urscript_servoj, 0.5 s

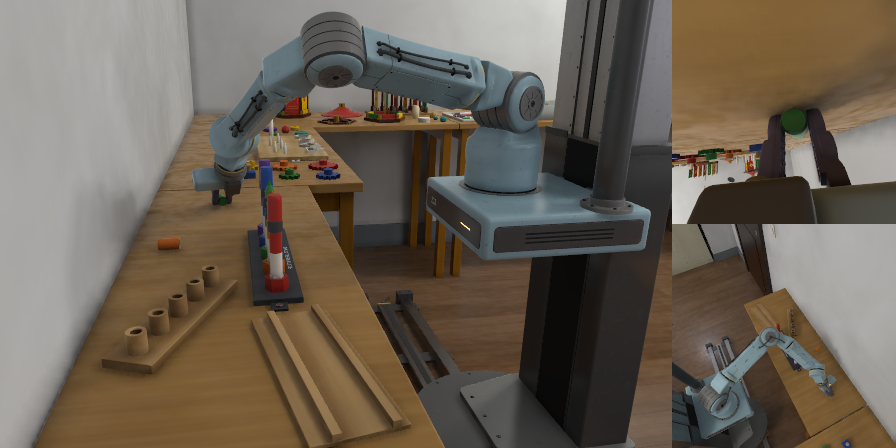R joints -23 73 -56 95 -122 -27 40, 626 -203 15, 14 -56 -82, 97 23 1, 20. Torso joints 492. Base. Camera 595 1098 361, -16 -94 -30, -99 17 0
servoj([-0.4091, 1.2723, -0.9809, 1.6598, -2.1266, -0.4791, 0.6951])
rq_move(185)
set_torso([0.492])
set_base([0.000, 0.000, 0.0000])

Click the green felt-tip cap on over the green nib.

servoj([-0.4259, 1.1638, -1.0561, 1.6401, -2.1386, -0.7375, 0.8457])
rq_move(255)
set_base([0.000, 0.000, -0.0001])
